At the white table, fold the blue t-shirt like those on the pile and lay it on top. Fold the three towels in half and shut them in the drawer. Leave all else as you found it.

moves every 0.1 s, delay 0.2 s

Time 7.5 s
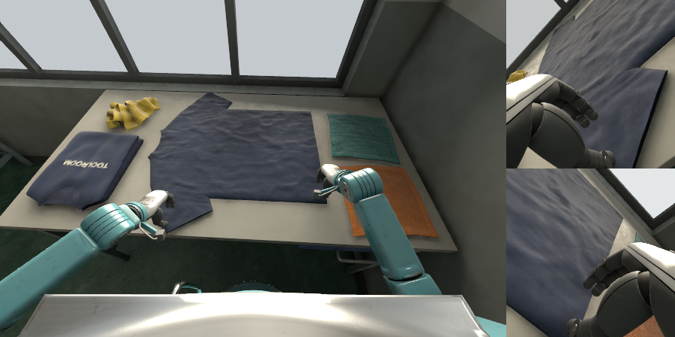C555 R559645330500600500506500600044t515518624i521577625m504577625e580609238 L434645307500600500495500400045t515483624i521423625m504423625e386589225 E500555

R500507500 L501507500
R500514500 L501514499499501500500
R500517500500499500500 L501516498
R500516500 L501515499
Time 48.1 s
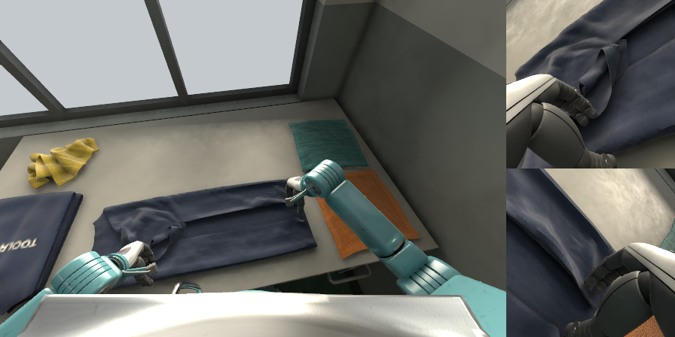C555 R535649316507596471477530593052t515513625i521580626m504581625e584605253 L430648267513595473541470414052t515487624i521420625m504419625e391586200 E500555

R508485492504494501500 L507491503510509504500
R508488495504494502500 L507492505508509503500
R509492495504494502500 L508493508506509502500
R509494495504493501500 L508495510505510501500
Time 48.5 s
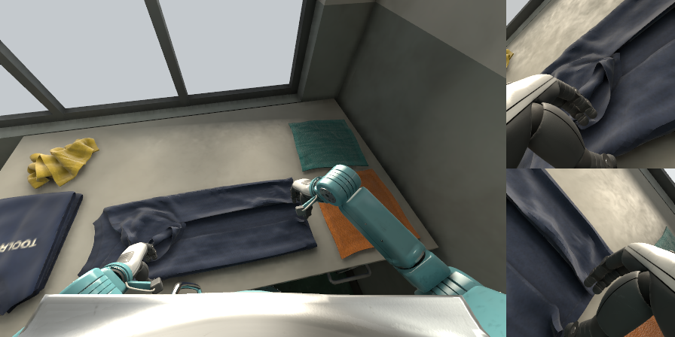C555 R539643312507597477470524592052t515513625i521580626m504581625e591604248 L433645268505599486534485407052t515487624i521420625m504419625e392584196 E500555

R508495495503493501500 L508495513504510501500
R508495496503493502500 L508494515504510501500
R509496497503493502500 L508494517503510500500
R509497497503493501500 L509494520503511500500
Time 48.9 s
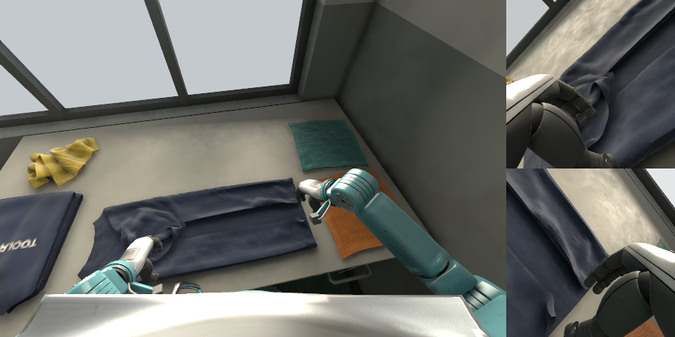C555 R542640310507598483461518590052t515513625i521580626m504581625e598601244 L436643273501600493520493402052t515487624i521420625m504419625e390584198 E500555

R509496497503493501500 L509495522503511500500
R509497498502493502500 L509495524502511500500
R509498498502492502500 L510495526502512500500
R509499499502492501500 L510496529502512500500
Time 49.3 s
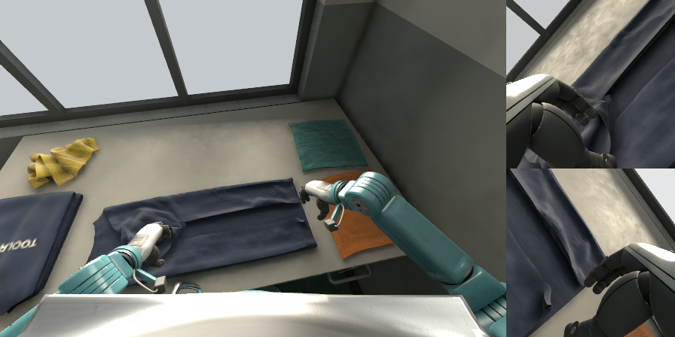C555 R546639309507599489451513586052t515513625i521580626m504581625e604598241 L440640281500600498505498400052t515487624i521420625m504419625e388587206 E500555

R509499500502492501500 L510496530501512499500
R507499501501493501500 L508497525500510499500
R505499501501495501500 L506498517500507500500
L503499508
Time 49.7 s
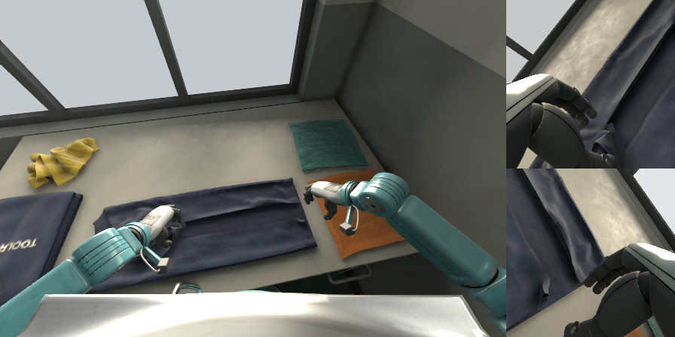C555 R550638309506600493441509580052t515513625i521580626m504581625e610593240 L444638293500600500487500401052t515487624i521420625m504419625e387590219 E500555

L501499503
hold
hold
R499501497500497500500 L507500505500503500500
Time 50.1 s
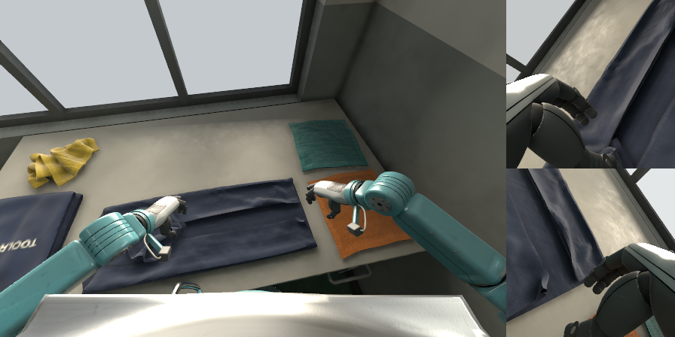C555 R551638309505600494438508578052t515513625i521580626m504581625e612592240 L446638298500600500481500402052t515487624i521420625m504419625e388591224 E500555

R497501494501492501500 L514500510500507500500
R495501491501488501500 L521499516500511500500
R494501490501486501500 L526499519500513499500
R494501489501485502500 L528499521500513499500
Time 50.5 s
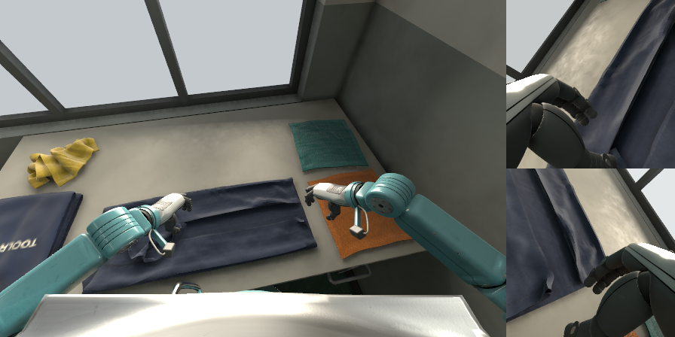C555 R550638307505600495432507573052t515513625i521580626m504581625e613591239 L449638301499600500474500403052t515487624i521420625m504419625e389593227 E500555

R494502488501485502500 L528498522500514500500
R493501489501485502500 L528498522500514500500
R493501489501484502500 L528498521500514499500
R494501489501484502500 L528499521501514499500
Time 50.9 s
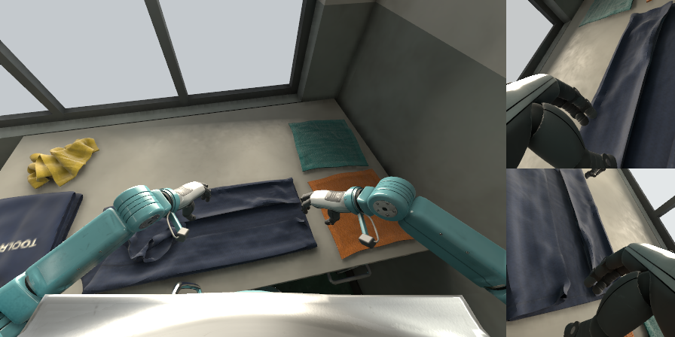C555 R547639302503600497417504556052t515513625i521580626m504581625e615588239 L461637310500600500455500411052t515487624i521420625m504419625e395597239 E500555

R494501489501485502500 L527499521501513500500
R495501491500488502500 L522499516500511500500
R497501494500492502500 L515499511500508499500
R498500497500496501500 L507499506
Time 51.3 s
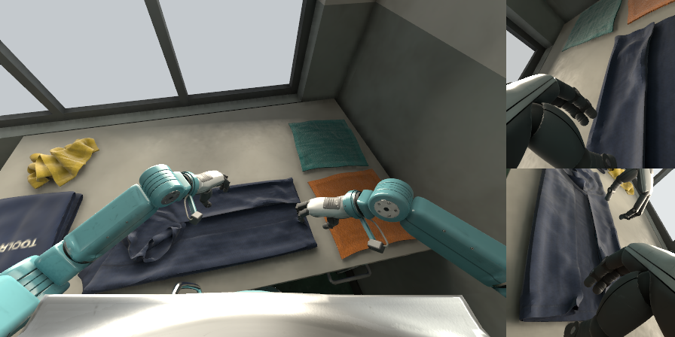C555 R545639298501600500407501536052t515513625i521580626m504581625e617586241 L473637319500600500438500422052t515487624i521420625m504419625e402599252 E500555

hold
L500500500
hold
hold
L500500500
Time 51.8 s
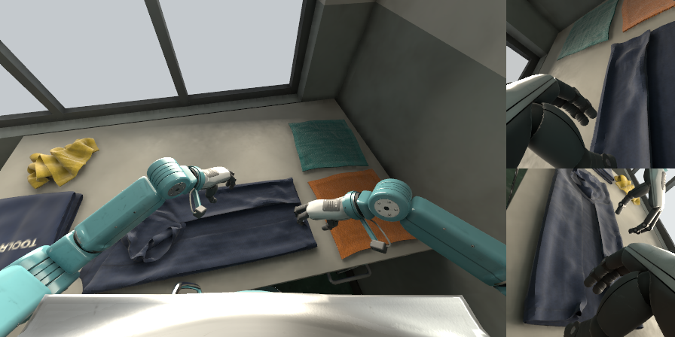C555 R544639297500600500405500531052t515513625i521580626m504581625e617585241 L476637321501600500434501425052t515487624i521420625m504419625e405598257 E500555

L496500498500499501500
L490500495499496501500
L482500491499493501500
L475500488499491501500
L471500487498489501500
L472500487498489501500
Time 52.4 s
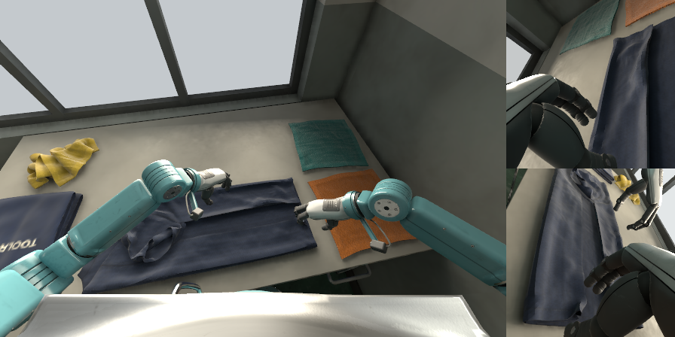C555 R544639297500600500405500531052t515513625i521580626m504581625e617585241 L472637319500600500438499421052t515487624i521420625m504419625e402598254 E500555

L474500487498488502500e483492483
L474500487497488502500e485492485
L475500487497488502500
L475500488497488501500
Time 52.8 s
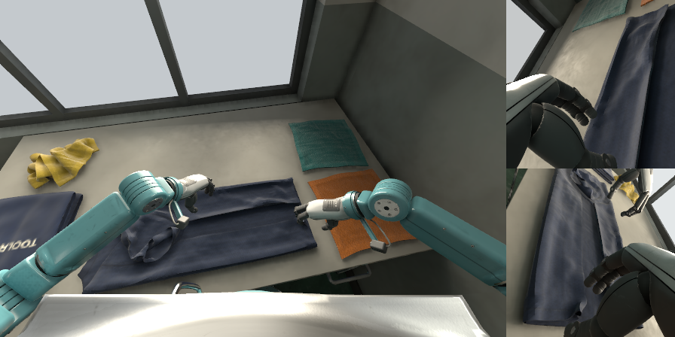C555 R544639297500600500405500531052t515513625i521580626m504581625e617585241 L460636313498600497452497412052t515487624i521420625m504419625e395596246 E500555

L476499489497487501500
L477500489496487502500
L479500489496487501500
L480500489496487501500
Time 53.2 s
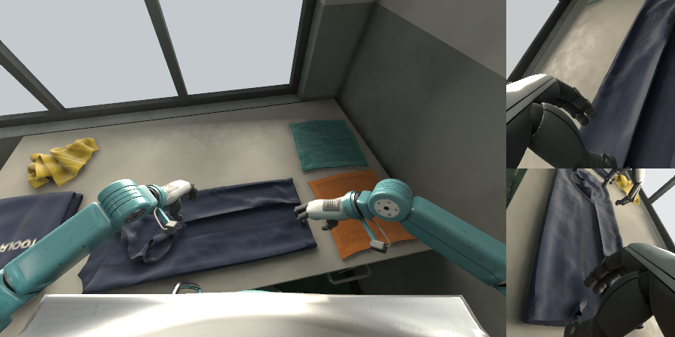C555 R544639297500600500405500531052t515513625i521580626m504581625e617585241 L449636308498600492470492405052t515487624i521420625m504419625e390593239 E500555

L480500490496487501500
L480501490496486501500
L481500490495486501500
L482500491495486500500
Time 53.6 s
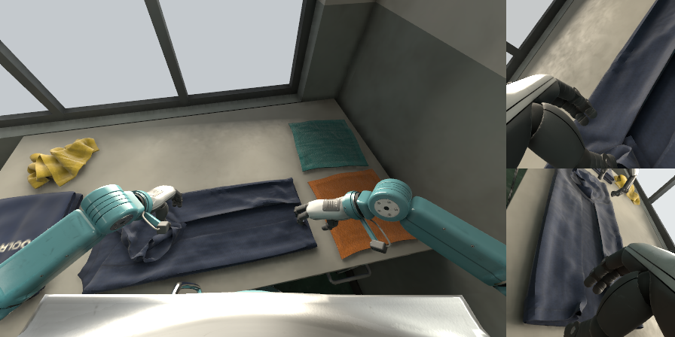C555 R544639297500600500405500531052t515513625i521580626m504581625e617585241 L440636303498599486489486402052t515487624i521420625m504419625e387590234 E500555

L482502491495485500500
L482504491495484500500
L483508491494483499500
L484512491493482498500
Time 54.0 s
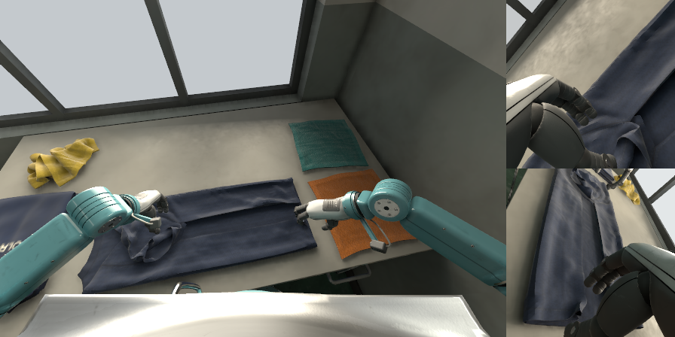C555 R544639297500600500405500531052t515513625i521580626m504581625e617585241 L432637299502598479510479403052t515487624i521420625m504419625e385589230 E500555

L487517493494486499500
L493521494497492500500
L499520494499496500500
L504517494
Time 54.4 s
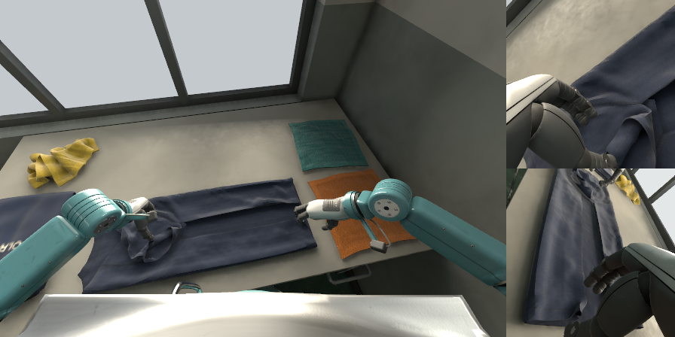C555 R544639297500600500405500531052t515513625i521580626m504581625e617585241 L426641295510595472532470410052t515487624i521420625m504419625e386589226 E500555

L508512491
L513505484
L517501479
L519500477
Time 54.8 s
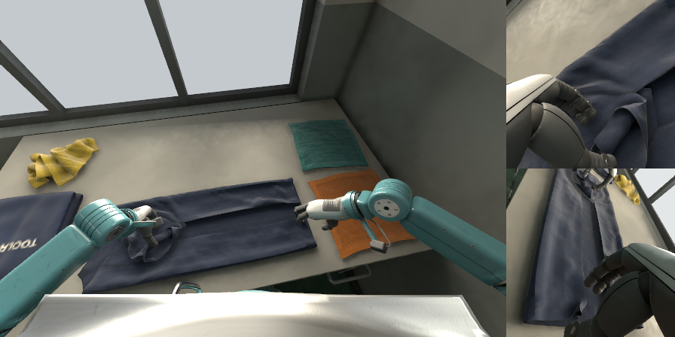C555 R544639297500600500405500531052t515513625i521580626m504581625e617585241 L427649292511595471536469412052t515487624i521420625m504419625e388592223 E500555

L519501475500501500500e503500487
L517501473500502500500
L516500473501503500500
L516500474501505500500
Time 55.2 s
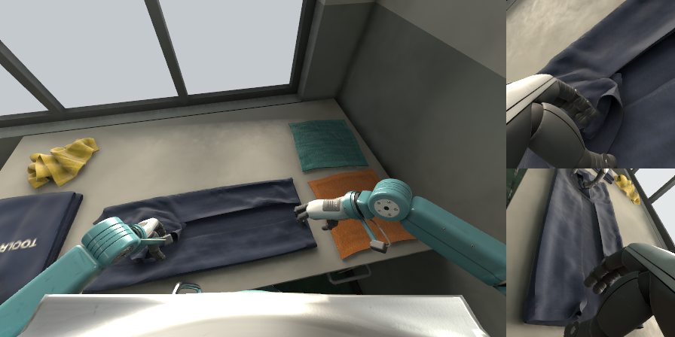C555 R544639297500600500405500531052t515513625i521580626m504581625e617585241 L435649282511595471535469412052t515487624i521420625m504419625e390592218 E500555

L515500479502507500500
L512500487503508501500
L510497493505509502500
L509492497509511502500
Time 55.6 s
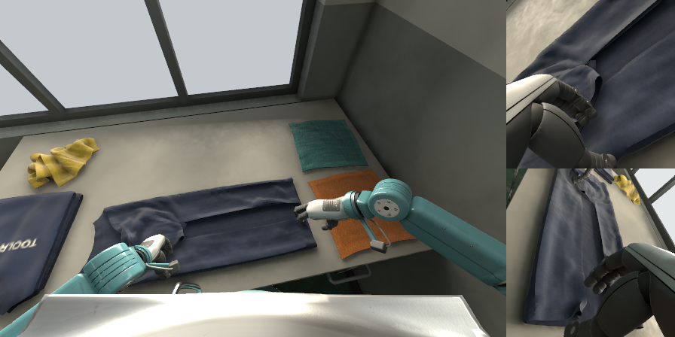C555 R544639297500600500405500531052t515513625i521580626m504581625e617585241 L441649271509596473529471409052t515487624i521420625m504419625e391591211 E500555

L508490499510513502500
L508491501509514501500
L510492505506513500500
L511492509505513500500
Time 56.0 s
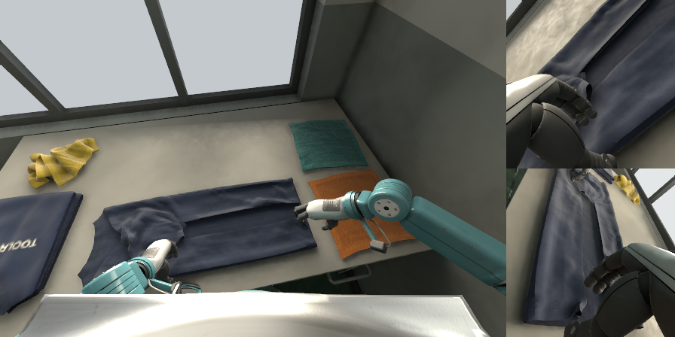C555 R544639297500600500405500531052t515513625i521580626m504581625e617585241 L445647270502599483514483403052t515487624i521420625m504419625e390589209 E500555

L511492514504513500500
L511493518504513500500
L512493522504513499500
L512493524503513499500
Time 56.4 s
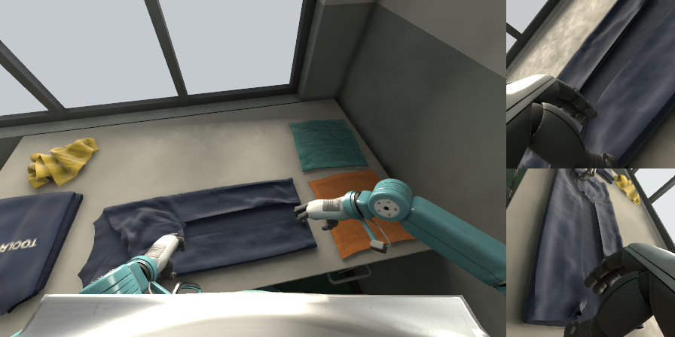C555 R544639297500600500405500531052t515513625i521580626m504581625e617585241 L449643274499600491495491401052t515487624i521420625m504419625e388588212 E500555

L513493526503513499500
L514494528503513499500
L514495529502513499500
L514496528502512499500
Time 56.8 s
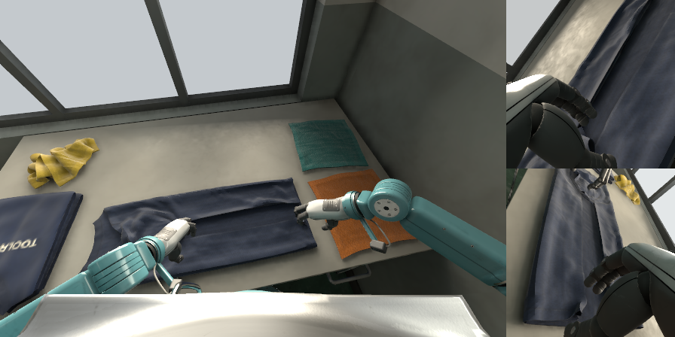C555 R544639297500600500405500531052t515513625i521580626m504581625e617585241 L455640284498600496475496403052t515487624i521420625m504419625e388591221 E500555

L514496527501512499500
L515497526501512499500e505502530
L516498525501511499500
L516499522500510500500
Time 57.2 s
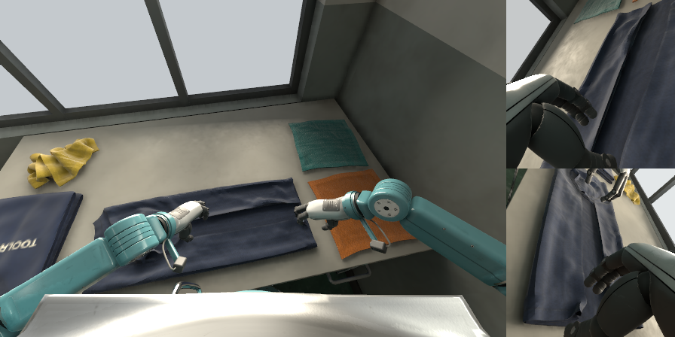C555 R544639297500600500405500531052t515513625i521580626m504581625e617585241 L461638296499600499458499409052t515487624i521420625m504419625e390594233 E500555

L516499520500510500500
L517500519500510499500
L518500519500510499500
L517500519500510500500
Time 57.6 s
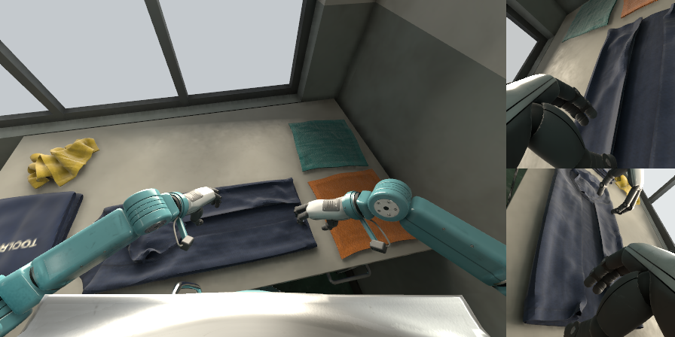C555 R544639297500600500405500531052t515513625i521580626m504581625e617585241 L468638306499600500444499417052t515487624i521420625m504419625e394595245 E500555

L518500519500509500500
L519500519501509500500
L520500518501509500500
L520500518500508500500
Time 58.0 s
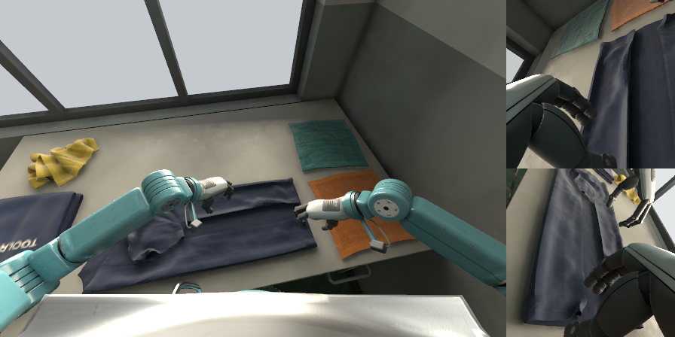C555 R544639297500600500405500531052t515513625i521580626m504581625e617585241 L475638314499600499432499426052t515487624i521420625m504419625e400596255 E500555

L518499515500507500500
L513499511500505499500
L508500507500503499500
hold
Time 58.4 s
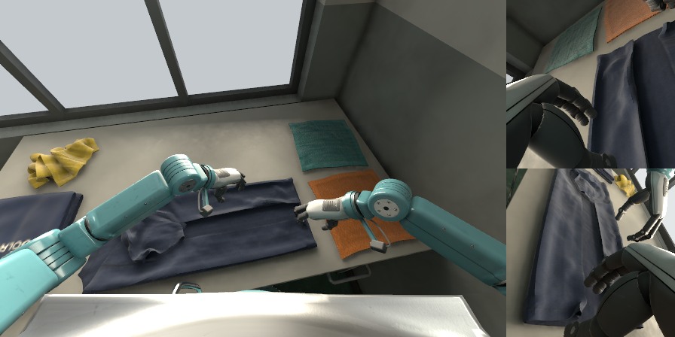C555 R544639297500600500405500531052t515513625i521580626m504581625e617585241 L484638322499600500424499435052t515487624i521420625m504419625e407596264 E500555

hold
hold
R498502498500497500500t500505500i500495500m500495500 L509502502500503500500t500495500i500505500m500505500
R496503497500493500500 L519503506500506500500i500503500m500502500
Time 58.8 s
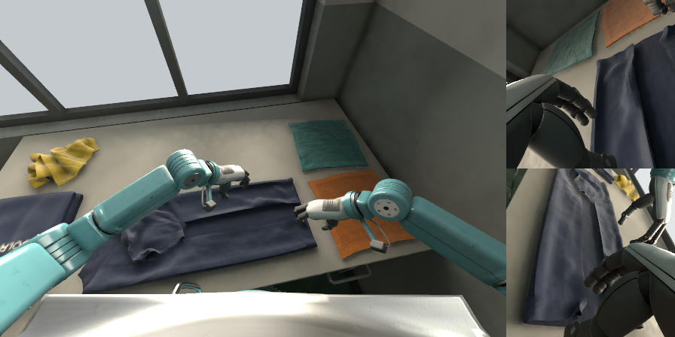C555 R544639297500600500405500531052t515513625i521580626m504581625e617585241 L486638323500600500422500437052t515487624i521420625m504419625e409596266 E500555

R495504497500490500500m500495500 L529505509500509500500t500497500i500502500m500502500
R494505496500488500500t500505499i500497499m500499500 L535506510500512500500t500498500i500501500m500501500
R493506495500487500500t500501500i500499500m500499500 L538507511500513500500t501493499i500505499m500503499
R492506495500487500500 L539507512501513500500t500499500i500501500m500501500
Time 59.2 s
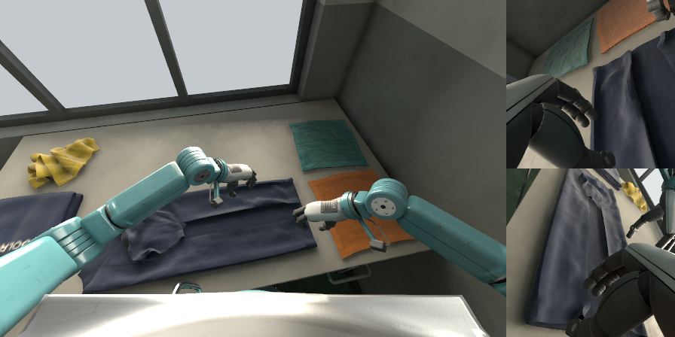C555 R543640296500600500403500522044t515517625i521576626m504576625e616586243 L493639326500600500417500444046t515483624i521423625m504422625e415596271 E500555

R492505496500486500500t500499500i500501500 L539507512501513500500t500494500i500505500m500503500
R493506495500486500500 L539506511500513500500t500502501i500499501m500501501
R493506495500487500500 L538506511500513500500m500501500
R493505495500487500500 L537506511500512499500i500498500
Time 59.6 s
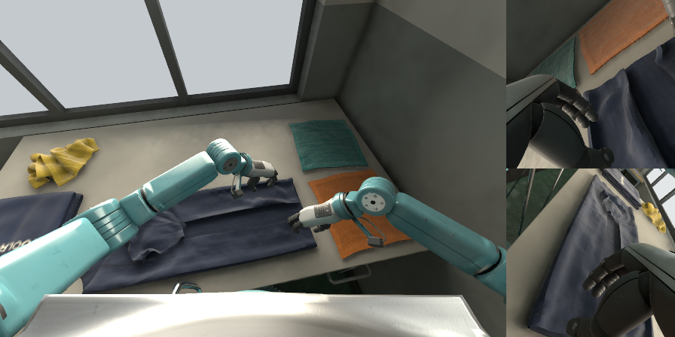C555 R539643294500600500400500503041t515519625i521575626m504575625e614588247 L510642331499600500408500461040t515480624i521425625m504424625e430593280 E500555

R494504496500489500500 L530505509500510499500
R496503498500493500500 L520504506501507500500t500501500e524487509
R498502498500497500500 L510502503
R499500500
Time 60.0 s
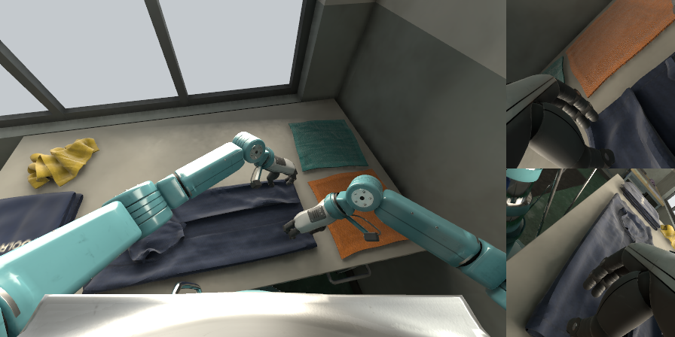C555 R536645292500600500401500484041t515519624i521575625m504575625e611590250 L525645335500600500402500478041t515481625i521425625m504425625e448588286 E500555

hold
hold
R500504500 L500505500
R501509500 L500509500e502498502
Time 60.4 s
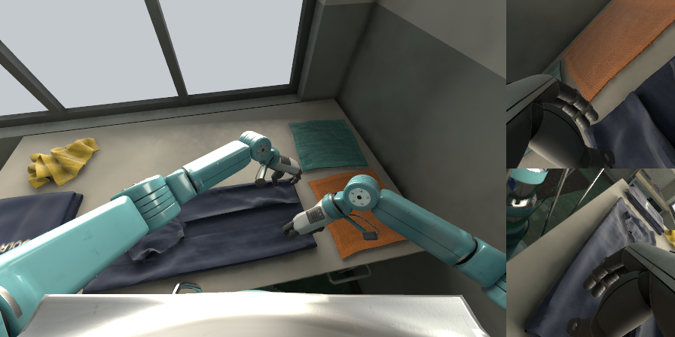C555 R536646292500600500402500481041t515519624i521575625m504575625e610590251 L528645336500600501402500481041t515481625i521425625m504425625e451586287 E500555

R501514500 L500514500499501500500e503496503
R501516500 L500516501e505496503
R502514500 L500514501e506497501
R501509500 L500509501e504498500
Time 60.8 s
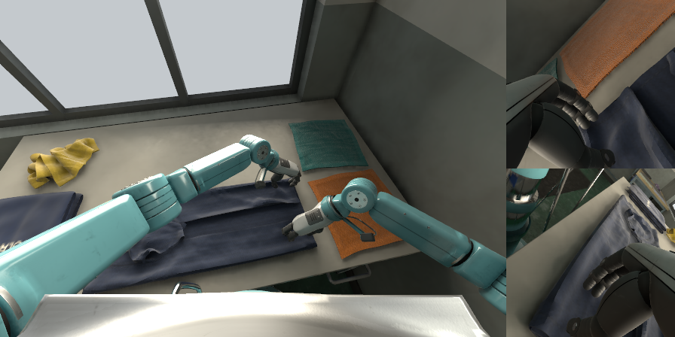C555 R536650292500600500402500481042t515519624i521575625m504575625e609591250 L527650336500600500402500481041t515481625i521425625m504425625e451585288 E500555

L500505500e502499500
R500501500
hold
hold
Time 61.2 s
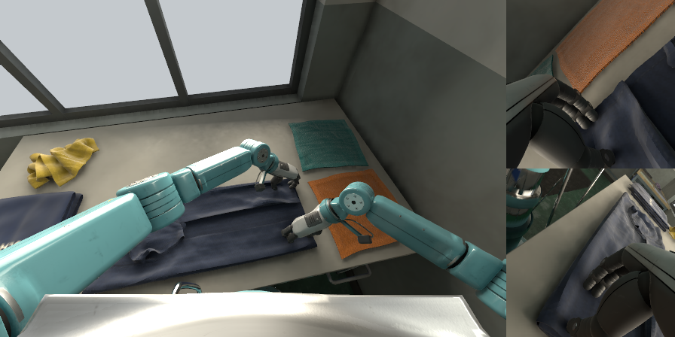C555 R536653292500600500402500481042t515519624i521575625m504575625e609592250 L528653336500600500402500481041t515481625i521425625m504425625e453584288 E500555

R500501500
R500502500 L500501500
R500503499 L500502500
R500503500 L500503500
R500503500
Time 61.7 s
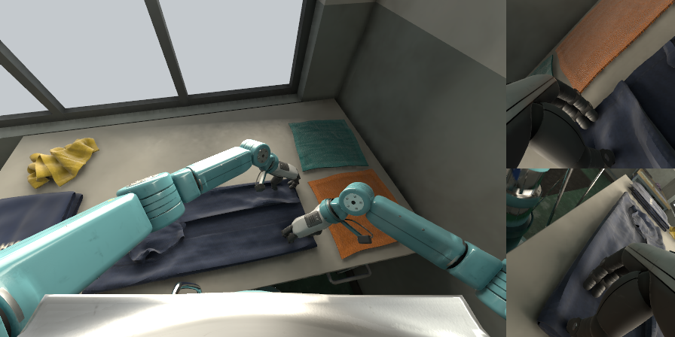C555 R537653292500600500402500481042t515519624i521575625m504575625e608592250 L528653336500600500402500482041t515481625i521425625m504425625e454584288 E500555

R500503500
L500502500
hold
L500502500m499499500
hold
Ri500500501
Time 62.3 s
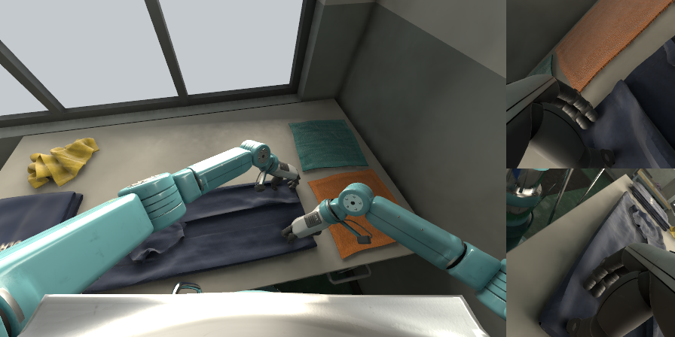C555 R537654292500600500402500481042t515518624i521575625m504575625e608592250 L528654336500600500402500481041t515481624i521425625m504425625e454584288 E500555

hold
Rm500500501
Rt500503500i500497500m500498500 Lt500497500i500502501m500502501
Rt500505500i500493499m500495500 Lt500495500i500505500m500504500
Rm500495500 L499503500m501505500
Rt500505500i500494500m500495500 L499503500t500495500i500507500m500505500
Rt500504500i500495500m500495500 Lt500495500m500505500
Rt500504500i500495500m500495500 Lt500495500i500505500m500505500
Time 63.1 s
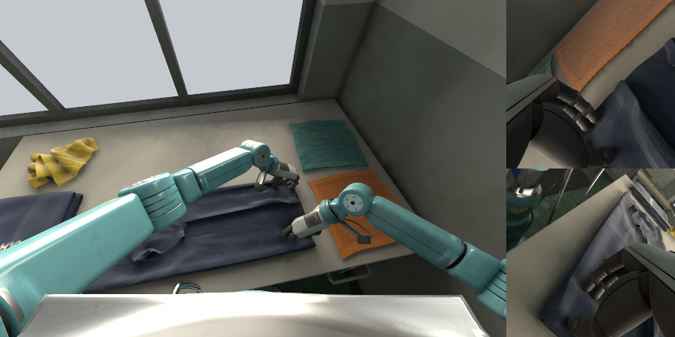C555 R536654292500600500402500481034t515521624i521569625m504570625e608592250 L528654336500600500402500481034t515478625i521429625m504429625e454584288 E500555

Rt500505500i500494500m500495500 Lt500495500i500507500m500505500
Ri500494500m500495500 Lt500495499i500507499m500505500
Rt500505500i500494500m500495500 Lt500494499i500507499m500505500
Rt500505500i500493500m500495500 Lt500495500i500507500m500505500
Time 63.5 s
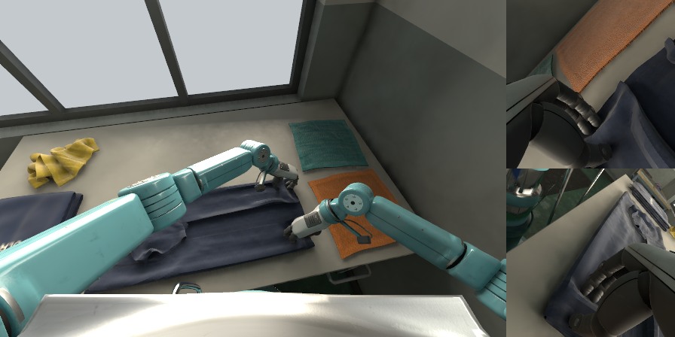C555 R536654292500600500402500481025t515525625i521565626m504565625e608592250 L528654336500600500402500481024t515474625i521435626m504435625e454584288 E500555

Rt500506500i500493500m500495500 Lt500496500m500505500
Rt500506500i500493500m500495500 Lt500496500i500505500m500505500
R501502500t500507499i500492499m500495500 L499504500t500494500i500508499m500505500
Rt501508499i500492499m500495500 Li500508499m500505500
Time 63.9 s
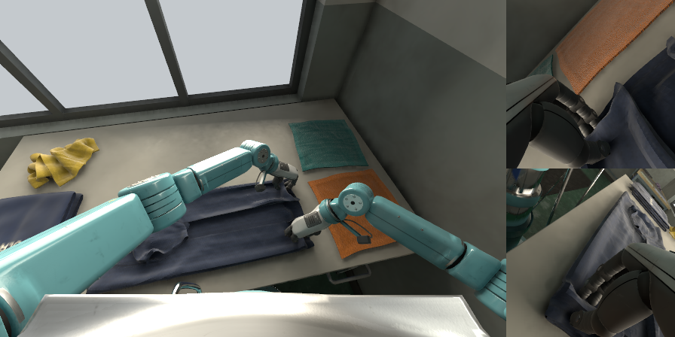C555 R536654292500600500402500481016t515528625i521558626m504560625e608592250 L528654336500600500402500481015t515471625i521441626m504440625e454584288 E500555

R501503500t501508499i500492498m500494499 L499503499500500500500t500498500i500505500m500505500
Ri500492498m500494500 Lt500498499i500501499m500506500
Rt501502500i500497499m500494500 Lm500506500
Rm500494499 Lm500507499
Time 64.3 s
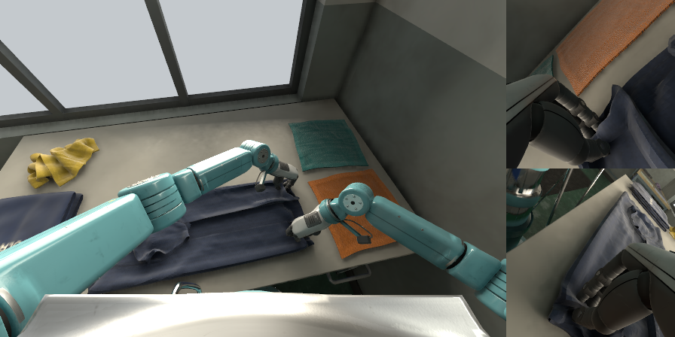C555 R536654292500600500402500481007t515532625i521552626m504555626e608592250 L528654336500600500402501481011t515470626i521445627m504445626e454584288 E500555

Rt500505499i499496499m500497499 Lt501495499i500503499m500503499
Rt501513496i499492497m500496497 Lt501488497i499508497m501503497
Rt502521494i499488495m500494496 Lt502481495i499512496m501505497
Rt503525491i498484493m501492495 L499504500t503477492i499514494m501507496
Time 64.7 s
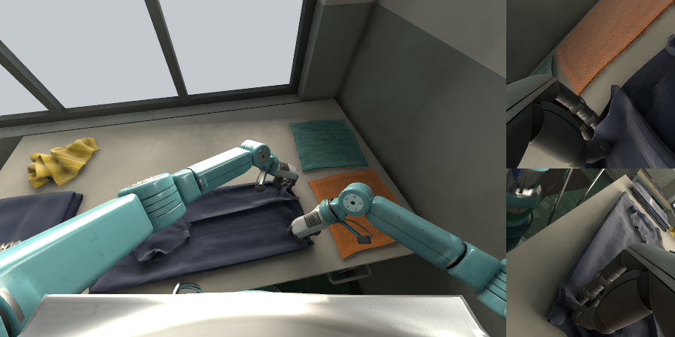C555 R536654292500600500402500481006t515531625i521551626m504552626e608592250 L528654336501600500402501481009t514471625i521445626m504448626e454584288 E500555

Rm501492496
Lt503479493
R501503500t502523492
Li498511496
hold
Lm500507497
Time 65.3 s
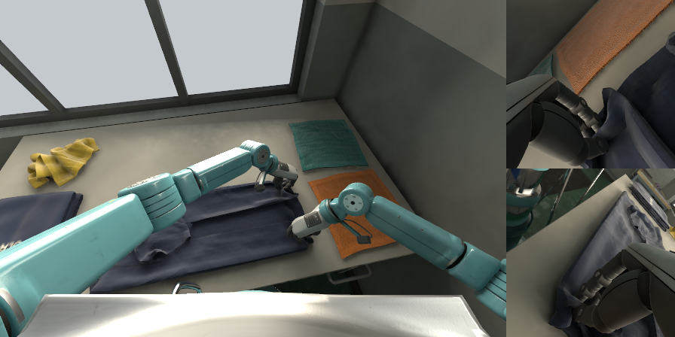C555 R536654292500600501402500481003t515533625i524550626m504552626e608592250 L528654336500600500402500481003t515467624i522450624m504449625e454584288 E500555

Lt503478492
Li497511495
Lm501507496
L499503500
Li500512495
